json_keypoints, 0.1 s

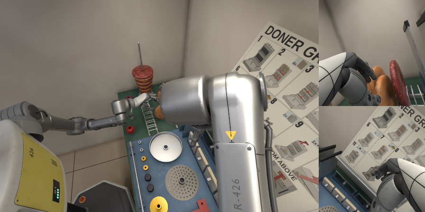R 620 -171 511, 0 0 -100, 100 0 0, 104, tips 9 -10 133, 25 112 135, 7 113 135, -11 113 131. L 647 274 175, 62 -16 -77, -77 -26 -58, 37, tips 14 -23 134, 25 -75 136, 7 -78 135, -12 -76 131. Base. Camera 400 -318 899, 28 60 -75, 88 -46 -4
{"right": {"points": [620.4, -170.8, 630.6, 558.2, -170.9, 510.7, 681.9, -170.9, 510.4], "thumb": [8.7, -10.1, 133.0], "index": [24.9, 112.2, 134.9], "middle": [6.5, 112.6, 135.3], "ring": [-11.4, 113.4, 131.1]}, "left": {"points": [571.8, 293.1, 266.5, 624.7, 266.9, 158.3, 668.6, 281.8, 191.0], "thumb": [14.1, -23.5, 133.8], "index": [24.8, -75.1, 135.6], "middle": [6.7, -77.7, 135.1], "ring": [-11.6, -76.1, 131.4]}, "base": [0.0, 0.0, 0.000]}

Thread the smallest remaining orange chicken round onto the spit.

{"right": {"points": [620.3, -170.9, 630.5, 558.2, -170.9, 510.7, 681.9, -170.8, 510.4], "thumb": [8.8, -9.9, 133.1], "middle": [6.5, 112.7, 135.4], "ring": [-11.1, 113.7, 131.3]}, "left": {"points": [568.2, 294.2, 263.3, 627.3, 265.3, 160.2, 662.4, 285.1, 185.8], "thumb": [14.1, -23.5, 134.8], "index": [24.7, -75.1, 134.7], "middle": [6.7, -76.7, 135.1], "ring": [-11.6, -75.7, 131.4]}, "base": [-0.2, 0.0, 0.000]}
